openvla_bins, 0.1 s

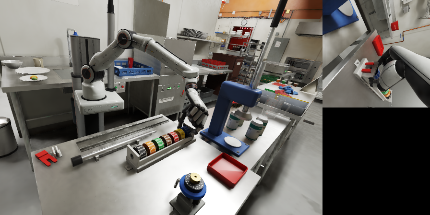R 120 105 739, -52 85 -3, 66 38 -65, 31, tips 20 31 176, 21 102 178, 9 64 89, -14 61 80, -31 60 72. Camera 448, 13 -90 -41

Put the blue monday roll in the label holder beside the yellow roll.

128 128 128 128 128 128 60 128 127 128 128 129 128 128 128 128 128 128 128 128 128 128
